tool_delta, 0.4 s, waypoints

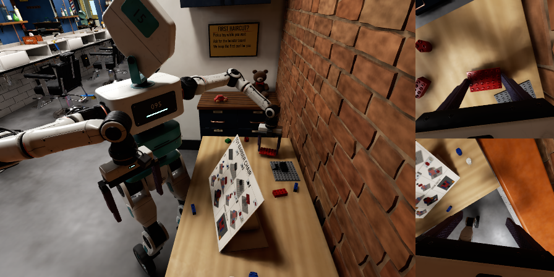R -226 501 459, 0 100 0, -72 0 -69, 128. L 328 785 1098, 0 100 0, 93 0 -36, 95. Base. Camera 819, -2 53 85, 100 5 0

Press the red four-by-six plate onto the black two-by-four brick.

R500500500 L460538471500500556490 B500500500
